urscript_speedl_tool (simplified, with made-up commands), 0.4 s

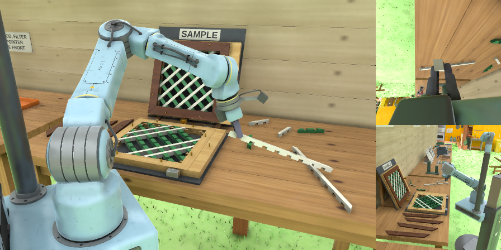R 147 347 804, 34 94 5, -16 0 99, 11. Base. Camera 524, 0 37 93, 100 0 0

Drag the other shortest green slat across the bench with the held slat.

speedl(in_tool([-0.191, 0.070, 0.045, -0.24, 0.00, -0.62]), a=5)
rq_move(255)
set_base([0.000, 0.000, 0.000])
